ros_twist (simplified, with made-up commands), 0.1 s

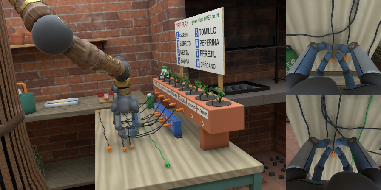R 494 -186 43, 0 0 -100, 74 -68 0, 26, tips 0 -22 179, 23 0 179, 0 24 179, -23 0 179. L 523 332 42, 0 0 -100, -71 -71 0, 26, tips 0 22 179, 23 0 179, 0 -23 179, -23 0 179. Base. Camera 402 -1271 434, 15 97 -20, 98 -17 -9

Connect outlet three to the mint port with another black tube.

right_twist: {linear: {x: -0.001, y: -0.028, z: -0.009}, angular: {x: 0.00, y: 0.00, z: 0.00}}
right_gripper: {position: 0.026}
right_thumb: {thumb_x: 0.000, thumb_y: 0.000, thumb_z: 0.000}
right_index: {index_x: 0.000, index_y: 0.000, index_z: 0.000}
right_middle: {middle_x: 0.000, middle_y: 0.000, middle_z: 0.000}
right_ring: {ring_x: 0.000, ring_y: 0.000, ring_z: 0.000}
left_twist: {linear: {x: 0.003, y: 0.034, z: -0.005}, angular: {x: 0.00, y: 0.00, z: 0.00}}
left_gripper: {position: 0.026}
left_thumb: {thumb_x: 0.000, thumb_y: 0.000, thumb_z: 0.000}
left_index: {index_x: 0.000, index_y: 0.000, index_z: 0.000}
left_middle: {middle_x: 0.000, middle_y: 0.000, middle_z: 0.000}
left_ring: {ring_x: 0.000, ring_y: 0.000, ring_z: 0.000}
cmd_vel: {linear: {x: 0.000, y: 0.000}, angular: {z: 0.00}}
